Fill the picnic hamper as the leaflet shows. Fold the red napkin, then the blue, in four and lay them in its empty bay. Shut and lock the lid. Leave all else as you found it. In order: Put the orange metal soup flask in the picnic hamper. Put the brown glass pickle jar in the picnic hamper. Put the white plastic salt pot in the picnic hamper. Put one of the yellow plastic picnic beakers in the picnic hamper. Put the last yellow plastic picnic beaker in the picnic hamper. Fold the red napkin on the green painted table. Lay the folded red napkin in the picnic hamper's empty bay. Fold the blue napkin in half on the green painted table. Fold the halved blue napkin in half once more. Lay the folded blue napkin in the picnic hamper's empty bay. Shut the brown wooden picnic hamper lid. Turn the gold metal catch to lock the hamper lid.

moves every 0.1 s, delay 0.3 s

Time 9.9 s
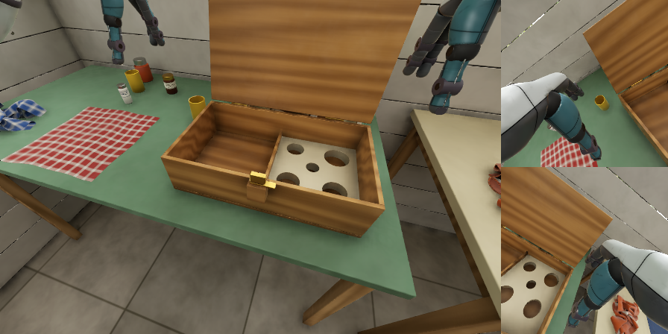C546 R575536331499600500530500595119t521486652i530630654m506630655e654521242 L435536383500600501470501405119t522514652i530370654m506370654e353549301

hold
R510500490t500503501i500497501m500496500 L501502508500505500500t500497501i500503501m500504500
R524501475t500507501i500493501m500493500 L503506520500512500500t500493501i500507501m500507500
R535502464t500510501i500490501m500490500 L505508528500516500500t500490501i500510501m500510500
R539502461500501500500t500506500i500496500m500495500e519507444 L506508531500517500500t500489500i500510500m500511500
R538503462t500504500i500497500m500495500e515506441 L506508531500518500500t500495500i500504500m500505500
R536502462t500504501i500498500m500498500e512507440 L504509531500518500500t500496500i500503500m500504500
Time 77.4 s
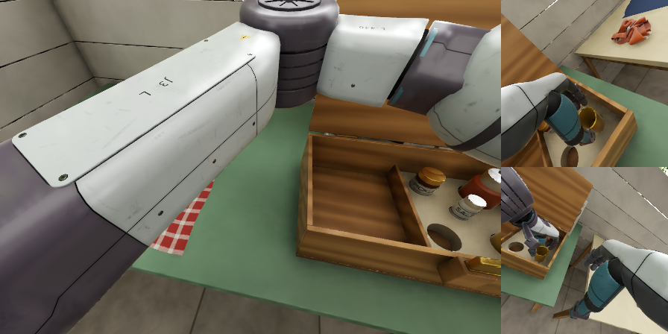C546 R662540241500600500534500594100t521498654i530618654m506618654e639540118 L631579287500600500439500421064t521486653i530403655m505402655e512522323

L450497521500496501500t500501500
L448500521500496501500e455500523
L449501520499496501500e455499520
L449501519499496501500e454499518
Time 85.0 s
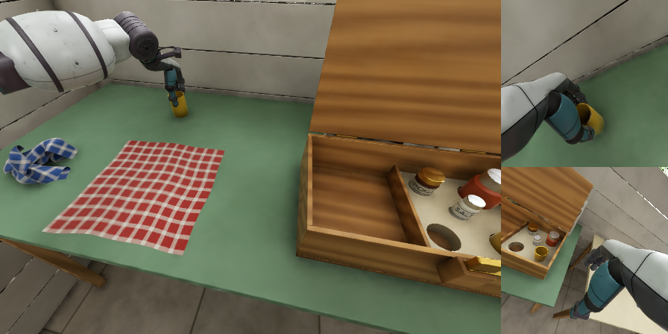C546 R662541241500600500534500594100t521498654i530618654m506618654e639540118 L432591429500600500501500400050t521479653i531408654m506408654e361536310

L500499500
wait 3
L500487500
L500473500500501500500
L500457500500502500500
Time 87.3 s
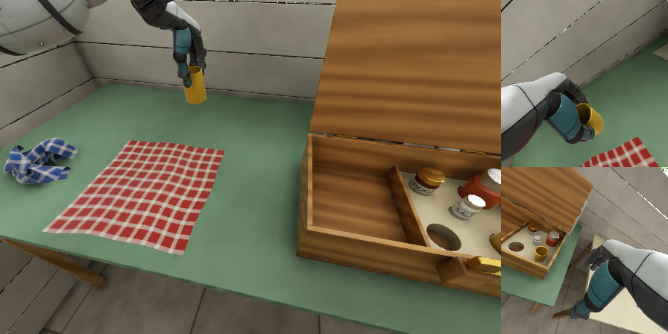C546 R662541241500600500534500594100t521498654i530618654m506618654e639540118 L465554387500600501479501402050t521479653i531408654m506408654e358525306

L546501470499504500500e526492521
L546500470499504500500e529493522
L547499470500504499500e529492521
L547500470500504499500e532491521
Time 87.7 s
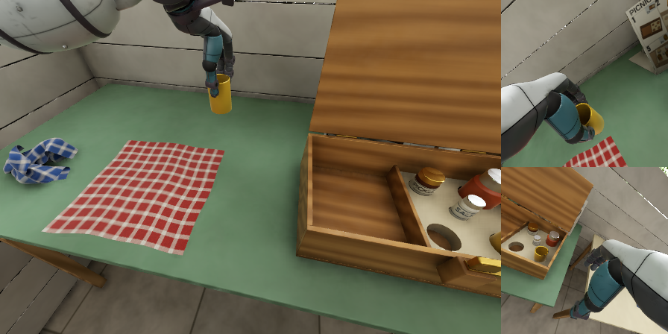C546 R662541241500600500534500594100t521498654i530618654m506618654e639540118 L484554373500600500474500403050t521479653i531408654m506408654e366522314

L546500470500504500500e534490521
L546500470499505500500e538492521
L546499470499505500500e540491520
L546500470499504500500e543490519
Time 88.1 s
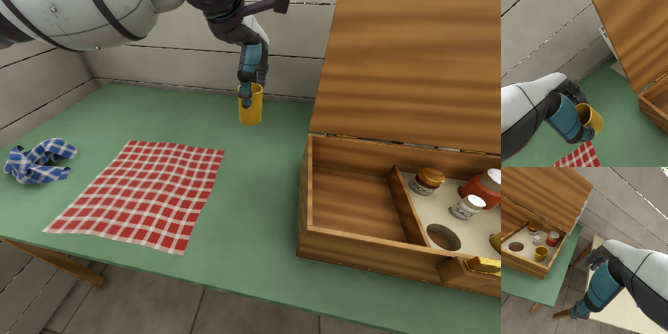C546 R662541241500600500534500594100t521498654i530618654m506618654e639540118 L504554360500600500468500405050t521479653i531408654m506408654e379519324

L546499470500504499500e545490517
L546500469500504499500e548493516
L546499470500504500500e548493515
L546500470500504500500e550490512
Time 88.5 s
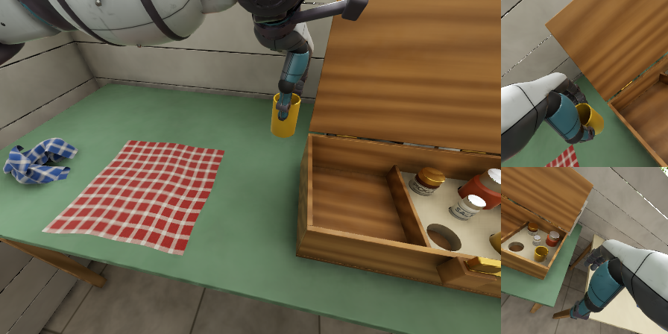C546 R662541241500600500534500594100t521498654i530618654m506618654e639540118 L524554347500600500462499407050t521479653i531408654m506408654e397514332

L546500470500504499500e552491509
L546500470500504499500e552492507
L546500470500504500500e553492505
L546499470500505500500e552494503
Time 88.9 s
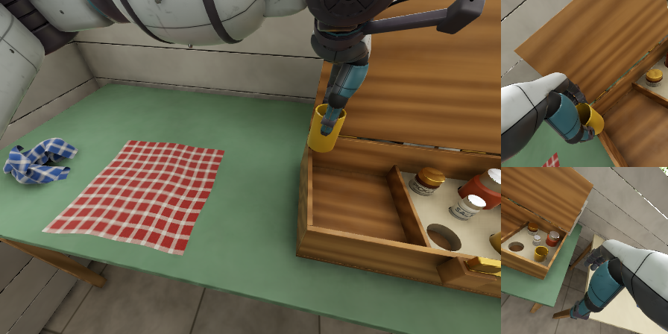C546 R662541241500600500534500594100t521498654i530618654m506618654e639540118 L544554334500600500457500410050t521479653i531408654m506408654e417510338

L546500470500505499500e552495500
L546499470500504499500e553494497
L546499469500504499500e553495495
L546500469500504499500e553495492
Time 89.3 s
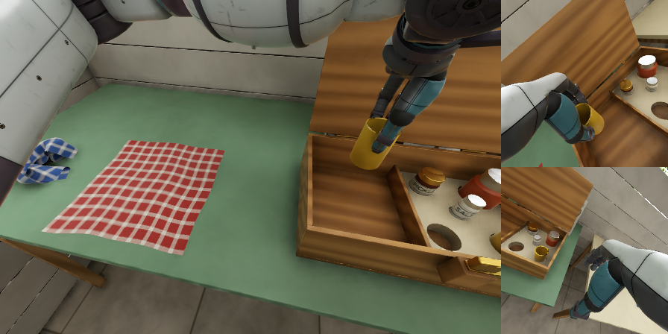C546 R662541241500600500534500594100t521498654i530618654m506618654e639540118 L564554321500600500451500413050t521479653i531408654m506408654e440507341

L546500470500504499500e551495490
L546502470500504500500t502483498m500507499e551497488
L544505471500504499500e548500487
L536516476500504499500
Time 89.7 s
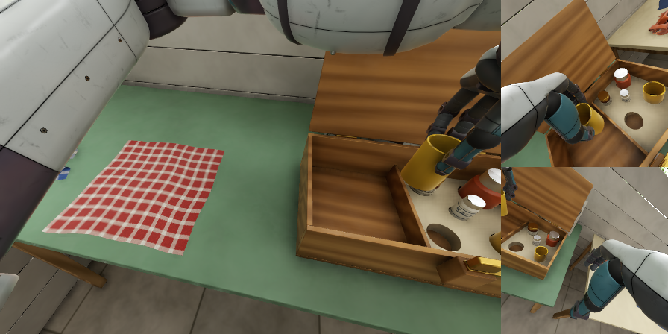C546 R662541241500600500534500594100t521498654i530618654m506618654e639540118 L584554308500600500446500416050t521479653i531408654m506408654e463504339

L526527483
L514536491500501499500
L505537497e507519502
L500525499
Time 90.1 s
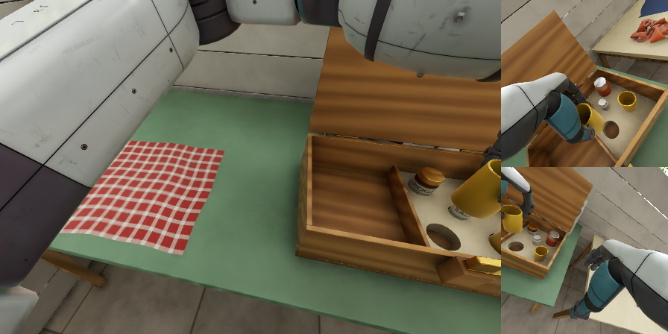C546 R662541241500600500534500594100t521498654i530618654m506618654e639540118 L601559297499600500442499419050t522479653i531408654m506409655e483505334

L500508500
hold
hold
L498510498
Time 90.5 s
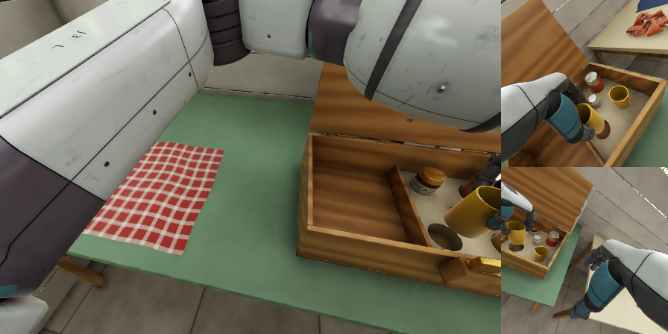C546 R662540241500600500534500594100t521498654i530618654m506618654e639540118 L603570295500600500441500419050t522479653i531408654m506409655e488511333

L497519496
L498521496
L499518497
L499517499e502506500
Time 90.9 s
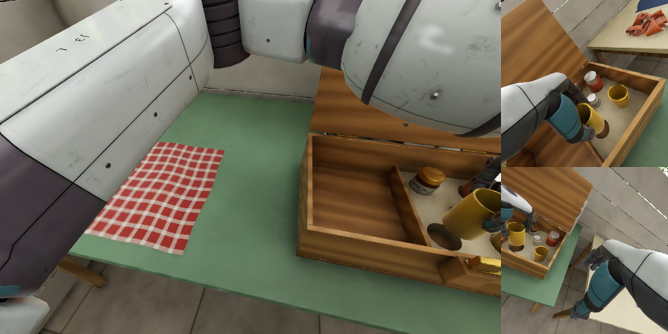C546 R662540241500600500534500594100t521498654i530618654m506618654e639540118 L603573295500600500441500419050t522479653i531408654m506409655e488512334

L500515500
L500513500
L500514500
L500514500
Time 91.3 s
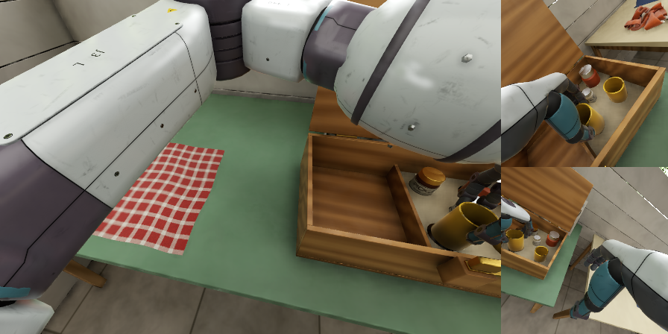C546 R662540241500600500534500594100t521498654i530618654m506618654e639540118 L603581294500600500441500419050t522479653i531408654m506409655e489517335

L500513499
L500508499
hold
hold
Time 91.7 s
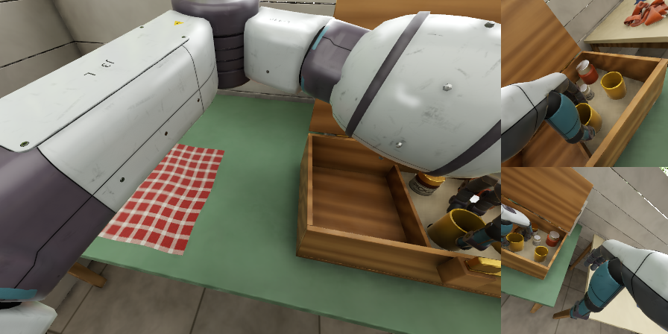C546 R662541241500600500534500594100t521498654i530618654m506618654e639540118 L603587294500600500441500419050t522479653i531408654m506409655e489521335

R496479503 Lt500487498i499508499m500505499
R490460507500499500500 L500499500t500496500i500503500m500502500
R477465517 L499499500t500501500i501500500m501500500
R464482526500499500500e521493532 L499498500i501500500m500499500
